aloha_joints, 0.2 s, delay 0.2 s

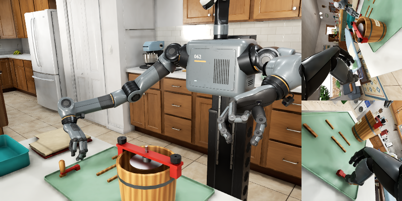R joints 30 38 5 46 -108 86 63, 606 -375 76, 25 -1 -97, 4 100 0, 38, tips 17 20 123, 26 73 125, 6 74 124, -13 40 67. L joints 2 81 3 126 80 -44 -51, 577 315 328, 68 19 -71, -27 96 -1, 39, tips 16 -19 124, 26 -75 125, 6 -75 124, -13 -40 67. Torso joints 716. Camera 1134 516 576, -73 -63 -26, -65 76 -3
[0.033, 1.419, 0.056, 2.205, 1.392, -0.762, -0.890, 0.41, 0.016, -0.019, 0.124, 0.026, -0.075, 0.125, 0.006, -0.075, 0.124, -0.013, -0.040, 0.067, 0.516, 0.666, 0.092, 0.808, -1.892, 1.503, 1.105, 0.39, 0.017, 0.020, 0.123, 0.026, 0.073, 0.125, 0.006, 0.074, 0.124, -0.013, 0.040, 0.067, 0.716]

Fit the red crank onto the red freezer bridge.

[0.031, 1.419, 0.058, 2.204, 1.393, -0.762, -0.890, 0.42, 0.016, -0.019, 0.124, 0.026, -0.075, 0.125, 0.006, -0.075, 0.124, -0.013, -0.040, 0.067, 0.547, 0.642, 0.076, 0.664, -1.895, 1.443, 1.002, 0.36, 0.017, 0.022, 0.123, 0.026, 0.070, 0.125, 0.006, 0.072, 0.124, -0.013, 0.040, 0.067, 0.716]
